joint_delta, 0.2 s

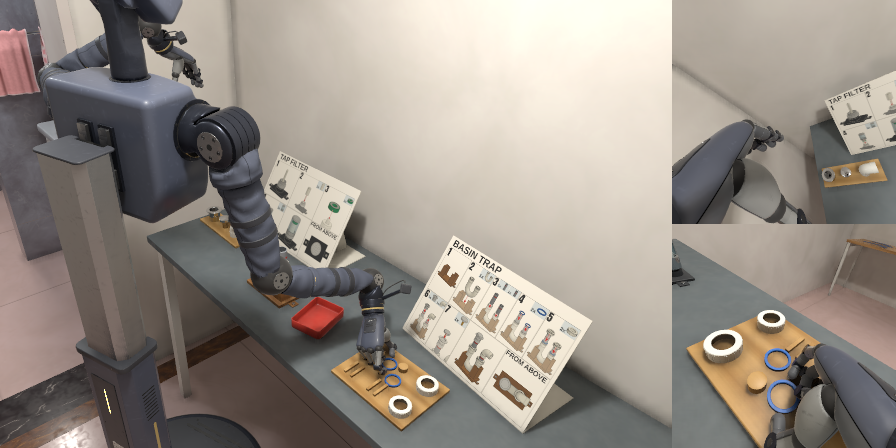R joints 2 12 24 63 -29 -92 162, 258 -548 7, 5 -45 -89, -99 -11 0, 29, tips 16 16 107, 16 78 107, 7 44 75, -10 40 66, -22 39 60. L joints 74 63 -45 124 69 -97 50, 484 273 545, 0 0 -100, -100 0 0, 96, tips 15 12 123, 21 -106 124, 4 -106 125, -13 -107 122, -28 -104 102. Torso joints 919. Base. Camera -703 -885 1001, 77 41 -50, 48 -87 3

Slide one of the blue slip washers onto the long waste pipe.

R502500500495500503501493t500505500i500495500m500500500r500500500l500500500 L501498499499499499500500 B500500500
